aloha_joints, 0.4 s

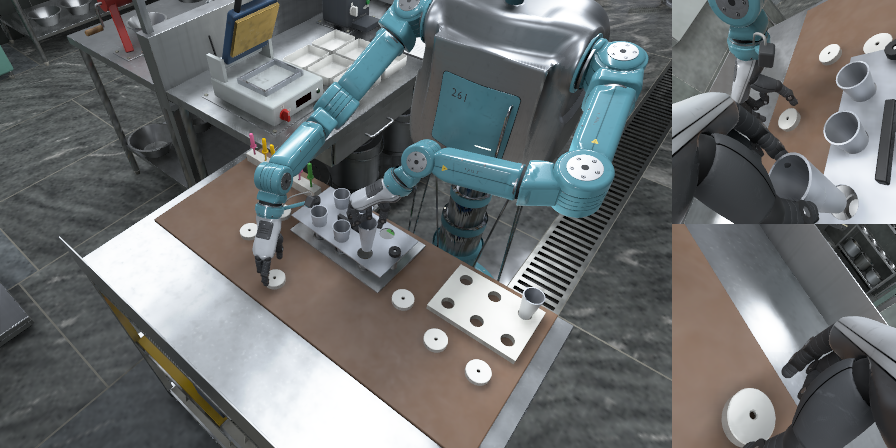R joints 54 14 -34 46 41 -52 -13, 649 -196 914, 0 0 -100, 92 39 0, 46, tips 15 5 124, 15 89 125, 6 43 75. L joints 81 17 -92 95 54 -56 41, 475 -48 1024, -1 1 -100, -71 71 1, 24, tips 15 -19 124, 16 -70 125, 7 -45 63. Torso joints 411. Base. Camera 1057 378 1798, -51 -45 -73, -65 76 -2
[1.410, 0.299, -1.597, 1.659, 0.949, -0.985, 0.719, 0.25, 0.015, -0.019, 0.124, 0.016, -0.070, 0.125, 0.007, -0.045, 0.063, 0.939, 0.239, -0.585, 0.807, 0.714, -0.916, -0.218, 0.48, 0.015, 0.005, 0.124, 0.015, 0.089, 0.125, 0.006, 0.043, 0.075, 0.411, 0.000, 0.000, 0.000]

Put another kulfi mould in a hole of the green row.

[1.398, 0.293, -1.601, 1.650, 0.932, -0.975, 0.723, 0.09, 0.016, -0.031, 0.123, 0.017, -0.058, 0.122, 0.007, -0.045, 0.063, 0.939, 0.239, -0.585, 0.806, 0.715, -0.915, -0.219, 0.48, 0.015, 0.004, 0.124, 0.015, 0.089, 0.125, 0.006, 0.043, 0.075, 0.411, 0.000, 0.000, 0.000]
